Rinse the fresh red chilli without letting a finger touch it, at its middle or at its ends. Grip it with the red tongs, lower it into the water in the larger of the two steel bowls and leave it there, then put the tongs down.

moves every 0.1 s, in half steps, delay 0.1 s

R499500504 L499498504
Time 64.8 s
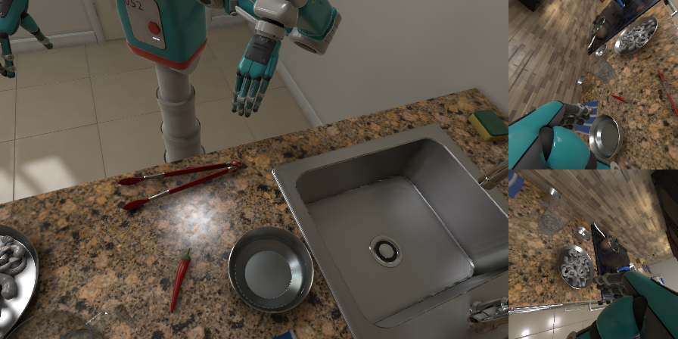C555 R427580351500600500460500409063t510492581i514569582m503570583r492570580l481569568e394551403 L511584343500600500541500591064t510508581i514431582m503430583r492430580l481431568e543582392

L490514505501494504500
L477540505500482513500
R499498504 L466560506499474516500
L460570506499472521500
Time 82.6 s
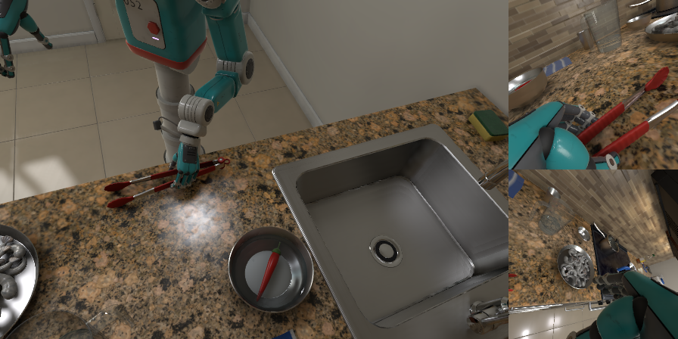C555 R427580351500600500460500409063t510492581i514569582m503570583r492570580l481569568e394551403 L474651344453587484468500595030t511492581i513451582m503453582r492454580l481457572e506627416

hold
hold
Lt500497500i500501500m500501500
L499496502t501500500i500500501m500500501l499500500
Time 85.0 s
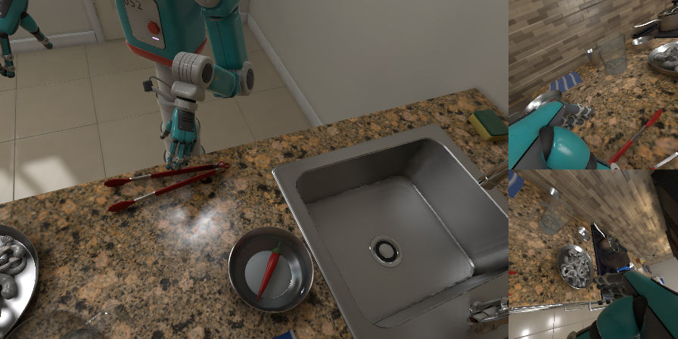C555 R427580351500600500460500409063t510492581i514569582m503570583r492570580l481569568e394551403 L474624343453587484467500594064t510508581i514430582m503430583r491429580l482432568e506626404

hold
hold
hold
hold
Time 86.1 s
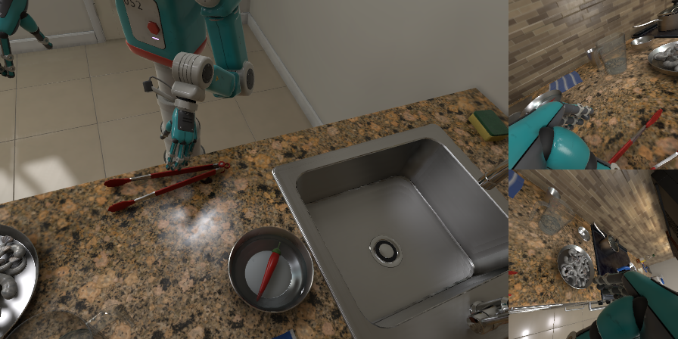C555 R427580351500600500460500409063t510492581i514569582m503570583r492570580l481569568e394551403 L474624343453587484467500594064t510508581i514430582m503430583r491429580l482432568e506626404

done
